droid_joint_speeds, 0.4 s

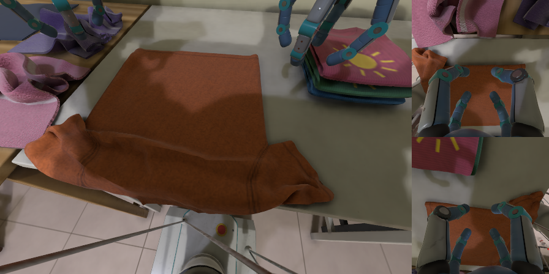R joints 81 41 -77 112 -95 84 122, 384 -98 116, -1 1 -100, -82 57 1, 53, tips 0 -33 123, 33 0 123, 0 33 123, -33 0 123. L joints 89 69 -95 120 -89 69 113, 395 261 119, 0 1 -100, 71 71 1, 52, tips 0 33 123, 33 0 123, 0 -33 123, -33 0 123. Torso joints 409. Base. Head 9 57. Camera 145 10 227, 53 8 -84, 15 -99 0

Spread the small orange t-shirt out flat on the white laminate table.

[0.03, -0.13, 0.00, -0.33, 0.01, -0.01, -0.09, 0.57, 0.000, 0.000, 0.000, 0.000, 0.000, 0.000, 0.000, 0.000, 0.000, 0.000, 0.000, 0.000, -0.02, -0.12, 0.03, -0.28, 0.06, 0.02, -0.13, 0.56, 0.000, 0.000, 0.000, 0.000, 0.000, 0.000, 0.000, 0.000, 0.000, 0.000, 0.000, 0.000, 0.000, -0.001, 0.000, 0.000, 0.00, 0.00]
